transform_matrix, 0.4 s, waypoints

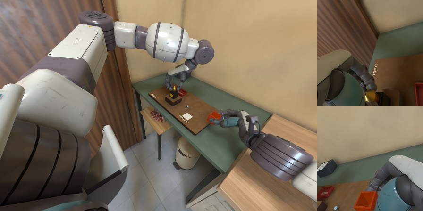R 616 175 97, 1 82 -57, 100 -1 1, 34, tips 22 29 153, 29 83 154, 6 83 154. L 615 470 117, 1 -1 -100, 56 -83 1, 19, tips 21 -37 153, 34 -76 154, 9 -77 155. Base. Camera 191 66 475, 45 60 -66, 80 -60 0
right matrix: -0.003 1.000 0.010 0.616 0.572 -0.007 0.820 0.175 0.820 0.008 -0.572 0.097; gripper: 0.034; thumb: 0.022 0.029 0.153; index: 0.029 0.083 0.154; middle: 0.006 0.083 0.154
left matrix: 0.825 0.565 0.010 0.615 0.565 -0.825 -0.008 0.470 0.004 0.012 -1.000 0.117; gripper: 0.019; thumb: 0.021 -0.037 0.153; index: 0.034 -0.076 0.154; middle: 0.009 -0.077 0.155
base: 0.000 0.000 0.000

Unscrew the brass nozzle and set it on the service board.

right matrix: 0.000 1.000 0.008 0.615 0.574 -0.006 0.819 0.176 0.819 0.004 -0.574 0.094; gripper: 0.019; thumb: 0.024 0.058 0.145; index: 0.029 0.065 0.149; middle: 0.006 0.073 0.151
left matrix: 0.755 0.655 -0.004 0.615 0.655 -0.755 0.000 0.471 -0.003 -0.003 -1.000 0.116; gripper: 0.005; thumb: 0.023 -0.058 0.147; index: 0.032 -0.067 0.151; middle: 0.008 -0.067 0.151
